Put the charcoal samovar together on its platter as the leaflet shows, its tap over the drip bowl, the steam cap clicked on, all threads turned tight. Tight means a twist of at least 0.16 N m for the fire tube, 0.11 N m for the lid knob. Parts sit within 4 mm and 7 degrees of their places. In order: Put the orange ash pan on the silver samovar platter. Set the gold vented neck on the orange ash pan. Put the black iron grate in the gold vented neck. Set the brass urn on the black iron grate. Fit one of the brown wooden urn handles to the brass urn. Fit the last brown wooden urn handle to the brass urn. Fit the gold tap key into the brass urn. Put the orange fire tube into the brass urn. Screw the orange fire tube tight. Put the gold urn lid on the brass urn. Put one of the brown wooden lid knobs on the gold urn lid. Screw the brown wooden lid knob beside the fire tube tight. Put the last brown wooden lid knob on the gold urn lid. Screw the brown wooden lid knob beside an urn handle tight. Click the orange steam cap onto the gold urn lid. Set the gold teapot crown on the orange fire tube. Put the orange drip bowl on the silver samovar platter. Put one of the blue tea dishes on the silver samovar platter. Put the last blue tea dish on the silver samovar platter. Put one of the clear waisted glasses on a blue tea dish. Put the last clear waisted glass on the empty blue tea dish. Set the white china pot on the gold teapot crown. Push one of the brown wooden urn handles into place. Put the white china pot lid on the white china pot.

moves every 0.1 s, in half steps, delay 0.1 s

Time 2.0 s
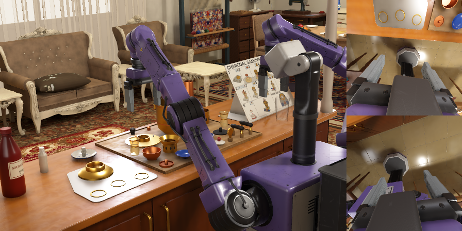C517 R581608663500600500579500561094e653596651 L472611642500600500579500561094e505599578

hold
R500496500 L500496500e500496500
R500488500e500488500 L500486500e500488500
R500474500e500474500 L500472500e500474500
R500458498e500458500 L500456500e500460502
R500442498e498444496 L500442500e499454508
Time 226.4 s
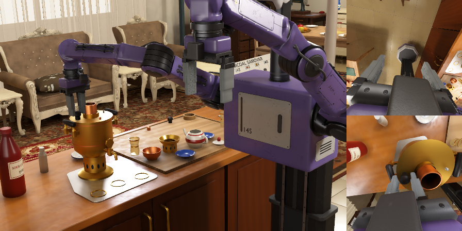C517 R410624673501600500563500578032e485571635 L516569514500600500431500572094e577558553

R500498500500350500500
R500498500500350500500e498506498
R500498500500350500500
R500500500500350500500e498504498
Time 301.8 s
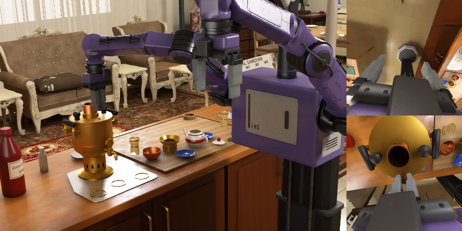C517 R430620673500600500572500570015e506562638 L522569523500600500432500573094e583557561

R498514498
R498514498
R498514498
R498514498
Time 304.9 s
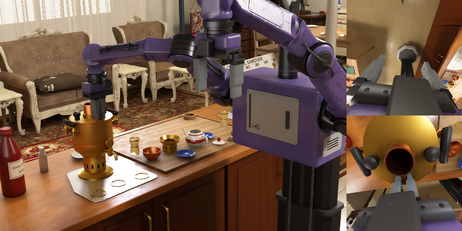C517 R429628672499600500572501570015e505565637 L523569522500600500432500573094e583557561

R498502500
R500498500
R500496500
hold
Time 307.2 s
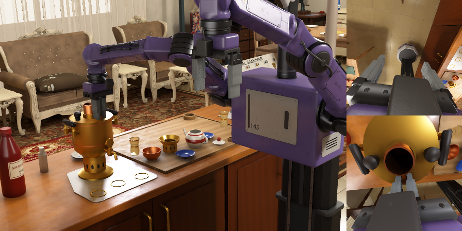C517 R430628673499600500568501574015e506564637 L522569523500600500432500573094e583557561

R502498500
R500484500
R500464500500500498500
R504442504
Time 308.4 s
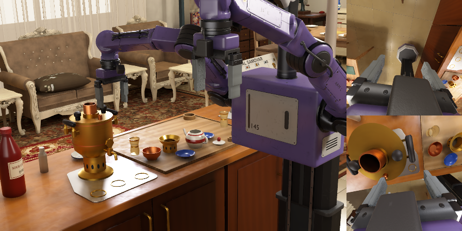C517 R442619685500600500576501565094e512558638 L522569523500600500432500573094e583557561

R609526610502530498500e501492510
R607526610500530498500e493492515
R607528610500530498500e484492521
R605536610500528500500e474492530
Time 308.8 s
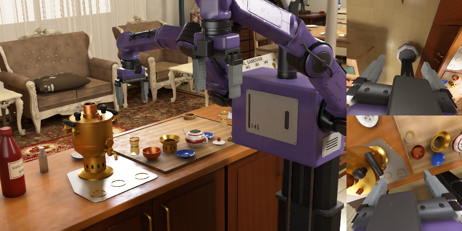C517 R459623703500600500585500553094e513556640 L522569522500600500432500573094e583557561

R604544606502528498500e463492537
R600562603502526500500e451496546
R594578595502524498500e440502555
R581600582502522498500e433508563
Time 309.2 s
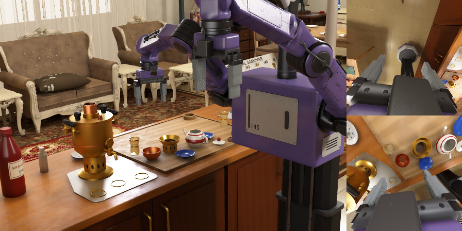C517 R475629719500600499592501540094e508555645 L522569523500600500432500573094e583557561

R568616571502518498500e427514572
R550630552502514498500e427520574
R537636539502510500500e430524576
R524622524
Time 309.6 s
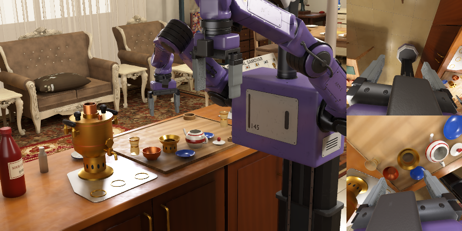C517 R486646731500600499595500530094e498556656 L522569523500600500432500573094e583557561

R515602513502504500500
R506574506
R504550502
R502530500
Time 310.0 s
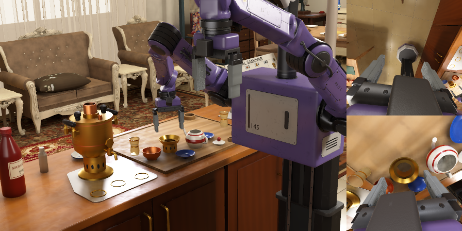C517 R489663734501600500596500527094e490559665 L522569523500600500432500573094e583557561

hold
R500506500
hold
hold
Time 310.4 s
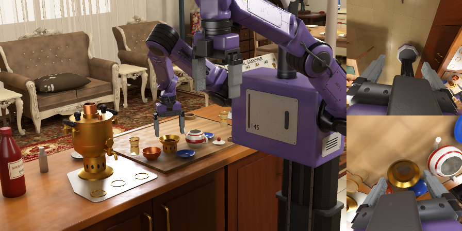C517 R489667734501600500596499527094e488560668 L522569523500600500432500573094e583557561

hold
R500510500
R500522498
R500532498
R500534498e485514515
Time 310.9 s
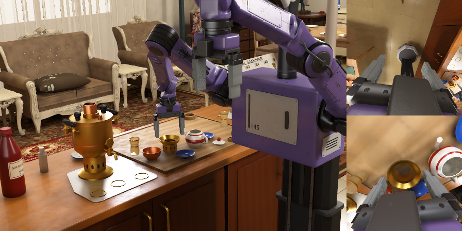C517 R489669734501600500596499527094e488561668 L522569522500600500432500573094e583557561

R500528500
R500522500
hold
R500506500
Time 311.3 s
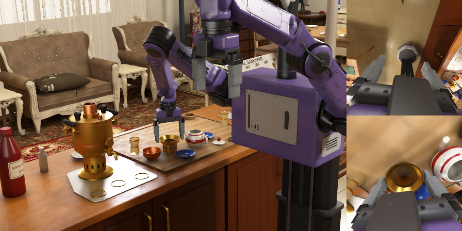C517 R489673734501600500596499527094e486562671 L522569523500600500432500573094e583558561

hold
R500500500500500500496
hold
R500500500500500500496
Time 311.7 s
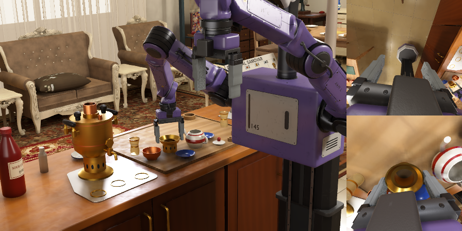C517 R489674734501600500596499527090e485563671 L522569523500600500432500573094e583558561

hold
R500500500500500500496
R500500500500500500505
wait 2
R500482500
R500458500
R500422500
R500394498e542472441
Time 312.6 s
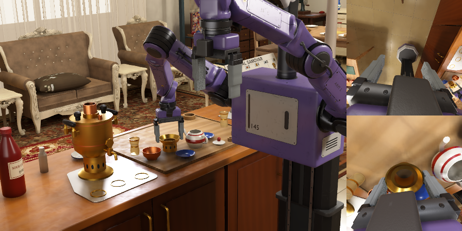C517 R489672734501600500596499527089e486562670 L522569523500600500432500573094e583558561

R500370498e549472432
R498360496e553474432
R485356489500496500500e559476433
R472362478500494500500e561478437
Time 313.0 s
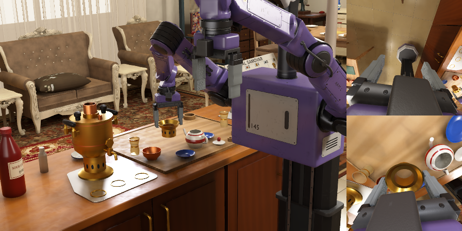C517 R489654734500600500596500527089e493558661 L522569523500600500432500573094e583557561

R451372464500490500500e560484439
R432386449500486500500e556488446
R415402436500482500500e549494454
R402418429500478500500e541496463
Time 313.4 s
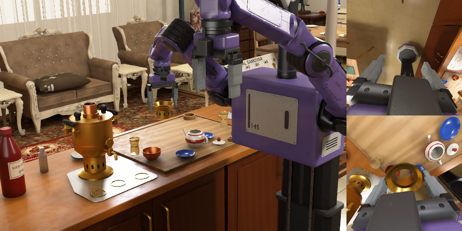C517 R483634729500600500595500531089e503555651 L522569523500600500432500573094e583557561

R396430424500478500500e532498471
R392434420498478500500e525498482
R390436420498478500500e517498489
R389436418498476500500e510498497
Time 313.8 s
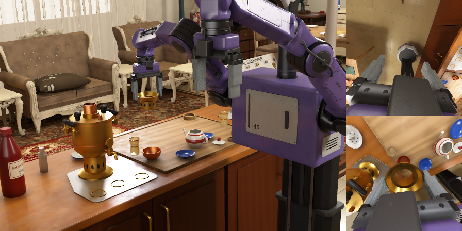C517 R468622718501600501591499541089e508554645 L522569522500600500432500573094e583557561

R389438418498476500500e502496504
R389438418498476502500e495494512
R389438418498476502500e487494519
R389438418498476502500e480496526
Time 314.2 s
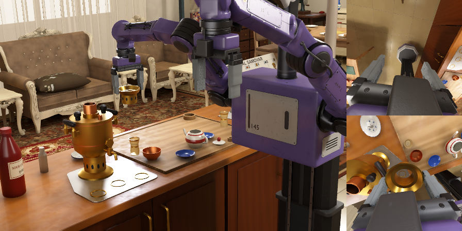C517 R451612706501600501585499552089e509554645 L522569523500600500432500573094e583557561

R389438418498476502500e472498532
R392438420500478502500e465500539
R398442424500478502500e459502541
R408450431498482502500e457506541
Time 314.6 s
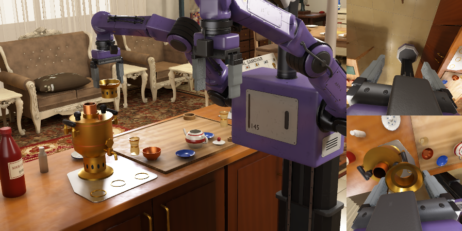C517 R434603693501600501578499562089e506554650 L522569523500600500432500573094e583558561

R428476445498484502500
R449502462
R470520478498494500500
R485524489
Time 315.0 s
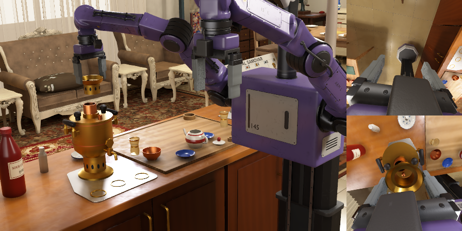C517 R422597684500600501572499569089e500555655 L522569523500600500432500573094e583557561

R496516496500498500500
R500508498
hold
hold
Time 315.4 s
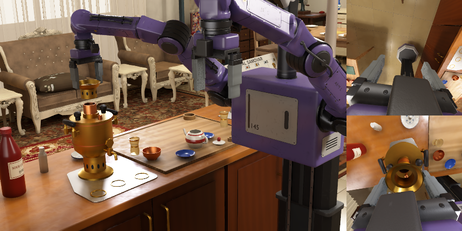C517 R420601683500600500571500570089e498556654 L522569523500600500432500573094e583557561

hold
hold
R500502502
R500506502
R500510502
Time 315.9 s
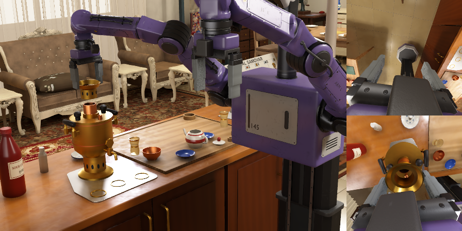C517 R420601683500600500571500570089e498556654 L522569523500600500432500573094e583557561

R500512500
R500512500
R500514500
R500514500
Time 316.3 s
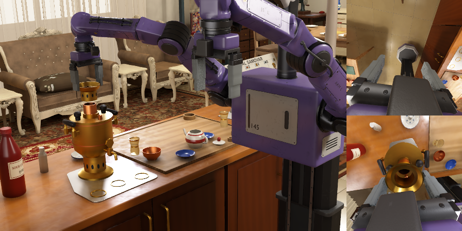C517 R420603683500600500571499570089e498557654 L522569523500600500432500573094e583557561

R500514500
R500512500
R500512502
R500512502
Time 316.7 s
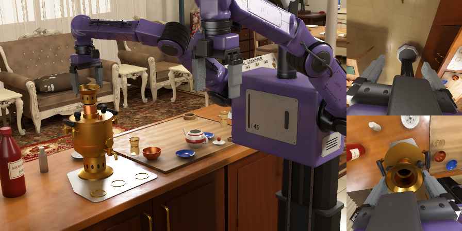C517 R420605683500600500571499570089e498558653 L522569523500600500432500573094e583557561

R500514500
R500514500
R500514500
R502514500
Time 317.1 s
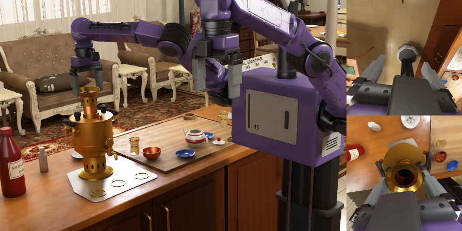C517 R420608683500600500571499570089e497558652 L522569523500600500432500573094e583557561

R502514500
R502514500
R500512500
R500512500e495510492
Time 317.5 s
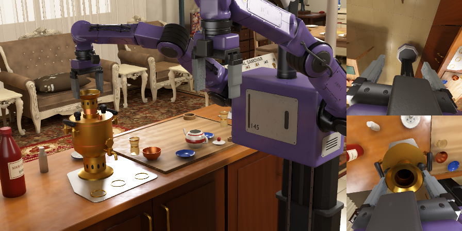C517 R420610683500600500571499570089e497559652 L522569523500600500432500573094e583557561

R500514500
R502514500
R502514500
R502514500
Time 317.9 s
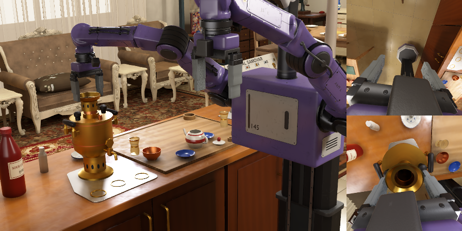C517 R419612683500600500571500570089e497560650 L522569522500600500432500573094e583558561

R502512500
R502512500
R500512500
R500510500
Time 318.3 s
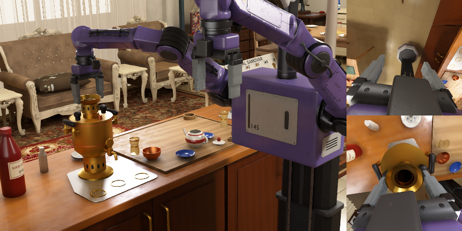C517 R420615683500600500571500570089e497561650 L522569523500600500432500573094e583558561

R500510500
R500512500
R500500500
hold
hold
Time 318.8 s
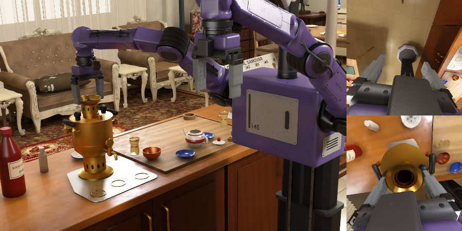C517 R420615683500600501571500570089e496561649 L522569522500600500432500573094e583558561

hold
hold
hold
R500500500500500500510
hold
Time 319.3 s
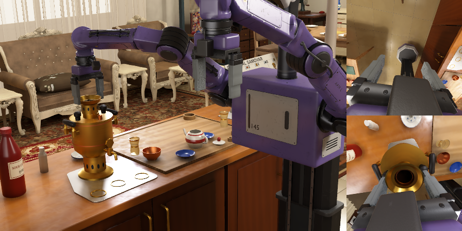C517 R420615683500600500571499570089e497561650 L522569523500600500432500573094e583558561

hold
hold
R502496500
R502480500
R502462500
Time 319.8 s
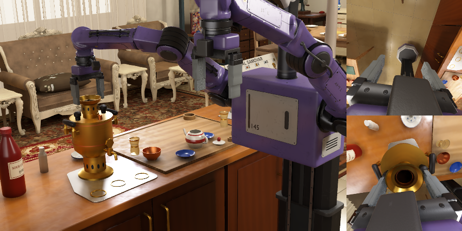C517 R420615683500600500571499570094e497561650 L522569523500600500432500573094e583558561

R502444502
R508438501502502502496
R524452498504506506500
R542472497509510509500e547492456
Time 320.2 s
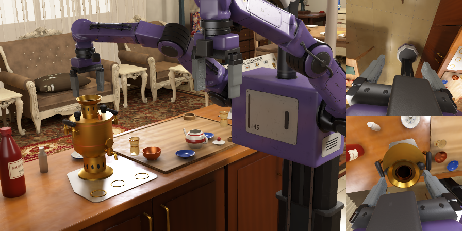C517 R420607683500600501572499570090e498558652 L522569523500600500432500573094e583558561

R550492494511512511500
R550502494511510511500
R540504495509508507500
R528506500506506506500
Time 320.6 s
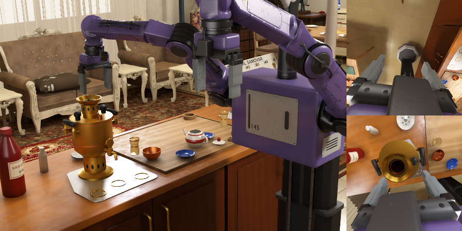C517 R427605682494600506576500566090e505557645 L522569522500600500432500573094e583558561

hold
R506502502
hold
hold
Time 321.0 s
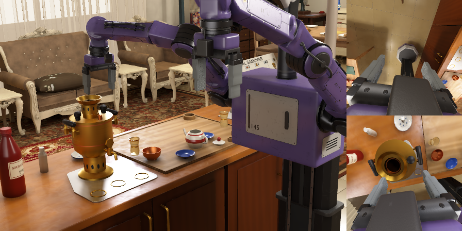C517 R430606683493599508577500564090e509558641 L522569523500600500432500573094e583558561

hold
hold
B499500500
B491500500
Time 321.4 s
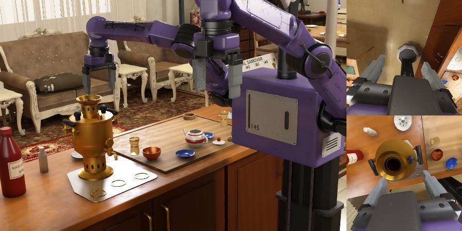C517 R430606682493599508577500564090e509558641 L522569522500600500432500573094e583558561

B477500500
B461500501
B448500501
B439500501
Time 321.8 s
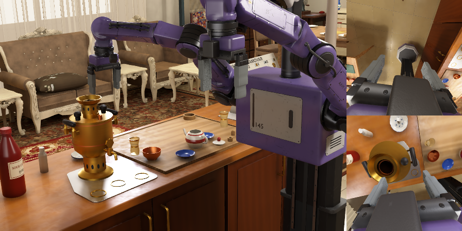C517 R436606688493599509577499564090e515558646 L528571528501600500432500573094e588558566

B435500501
B437500501
B444500501
B455500501
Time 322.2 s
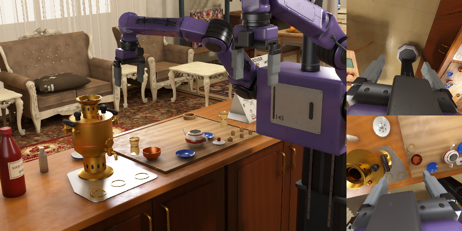C517 R456605707492599508577501564090e533558663 L549569547500600500432500573094e606558583

B469500501
B485500501
hold
hold
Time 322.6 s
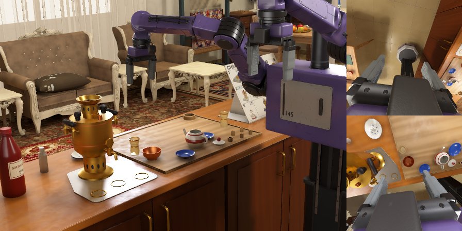C517 R465605714492599508577501564090e543558672 L557569555500600499432500573094e617558592

hold
hold
hold
hold
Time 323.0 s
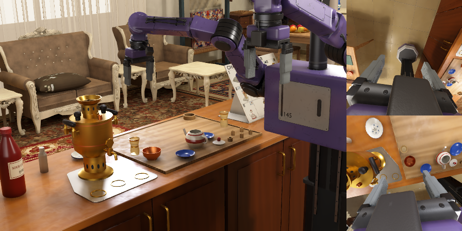C517 R463606712493599509577500564090e543558672 L555570553500600500432500573094e616558592

hold
hold
hold
hold
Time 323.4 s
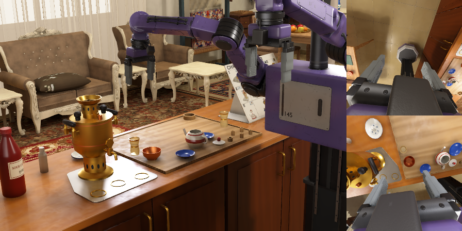C517 R463606713493599508577500564090e543558672 L556569553500600500432500573094e616558592

hold
hold
hold
Re505490510
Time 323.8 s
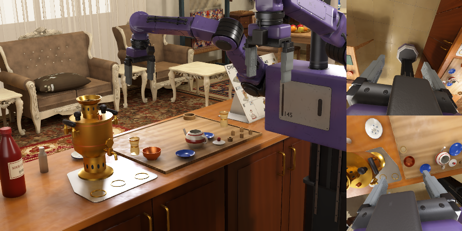C517 R463606713493599508577500564090e543558672 L556569554500600500432500573094e616558592

Re516468531
Re526448554
Re532436574
Re531436588
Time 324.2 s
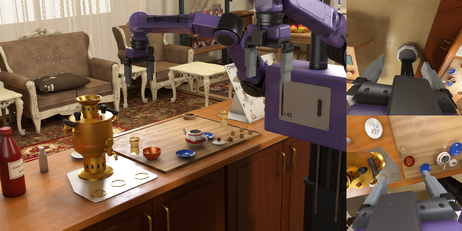C517 R463606713493599508577500564090e544554675 L556570553500600500432500573094e616558592

Re527440596
Re524448604
R500502498e519458597
R502518500504504504500
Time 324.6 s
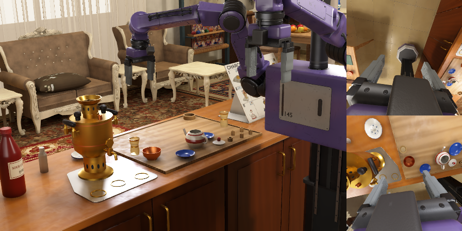C517 R463606713493599508577500564090e549545689 L556569553500600500432500573094e616558592

R506540500511510509500
R510572501519516515500
R514596499525522518500
R518616501532526520500
